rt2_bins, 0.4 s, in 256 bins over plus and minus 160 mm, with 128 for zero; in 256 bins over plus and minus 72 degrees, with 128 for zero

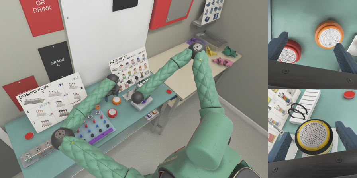R 650 -252 163, 36 -77 -53, -91 -43 0, 88. L 790 -33 89, 0 0 -100, 0 -100 0, 92. Base. Camera 130 460 1152, 44 -49 -75, -64 -76 12

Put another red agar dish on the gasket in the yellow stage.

0 131 123 161 134 131 134 93 127 128 128 128 128 128 41 128 128 128
